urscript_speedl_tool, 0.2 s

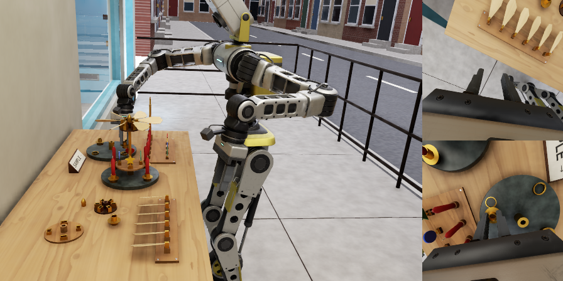R -334 545 1513, 1 98 -21, -100 0 -5, 17. L 47 438 929, -20 98 -7, -33 0 94, 40. Base. Camera 610, 2 33 95, 100 -5 0

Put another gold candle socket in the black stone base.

speedl(in_tool([0.067, -0.002, 0.034, 0.00, -0.03, 0.00]), a=5) # right
rq_move(229) # right
speedl(in_tool([0.000, 0.000, 0.000, 0.00, 0.00, 0.00]), a=5) # left
rq_move(162) # left
set_base([0.000, 0.000, 0.00])
